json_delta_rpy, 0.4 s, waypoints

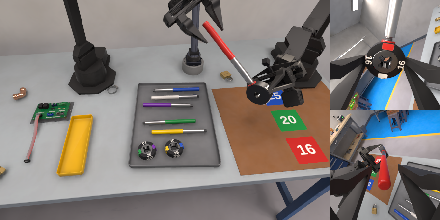R 342 -14 372, 51 60 -62, 45 -80 -40, 48. L 444 111 256, 74 -68 4, -43 -51 -74, 59. Camera 839 -132 647, -67 -1 -75, 2 100 -2

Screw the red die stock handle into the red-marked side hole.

{"right": {"position": {"x": 2.0, "y": -2.0, "z": 0.0}, "rotation": {"roll": -25.0, "pitch": -17.6, "yaw": 27.7}, "grip": 0.50}, "left": {"rotation": {"roll": -0.4, "pitch": 0.1, "yaw": 0.1}, "grip": 0.75}}
